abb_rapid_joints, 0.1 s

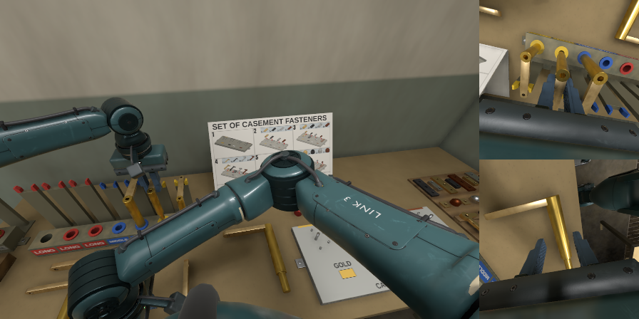R joints 75 -14 -102 97 75 -84 23, 236 145 80, 0 -1 -100, -100 -1 0, 45. L joints 91 35 -95 91 91 -85 55, 503 155 179, 1 -1 -100, 0 100 -1, 15. Torso joints 481. Base. Camera 114 -14 570, 76 -12 -64, -16 -99 0
T_ROB_R: MoveAbsJ [75.4,-14.2,-102.2,96.7,75.0,-83.8,22.6], vmax, fine, tool0;
T_ROB_R: g_MoveTo 45.4;
T_ROB_L: MoveAbsJ [91.2,35.3,-95.1,90.7,90.9,-84.8,55.3], vmax, fine, tool0;
T_ROB_L: g_MoveTo 15.5;
Set_torso [481.4];
Set_base [0.0,0.0,0.0];

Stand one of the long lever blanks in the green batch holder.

T_ROB_R: MoveAbsJ [74.4,-13.9,-103.2,96.6,73.7,-82.7,22.8], vmax, fine, tool0;
T_ROB_L: MoveAbsJ [91.3,35.3,-95.1,90.7,90.9,-84.9,55.5], vmax, fine, tool0;
T_ROB_L: g_MoveTo 0.5;
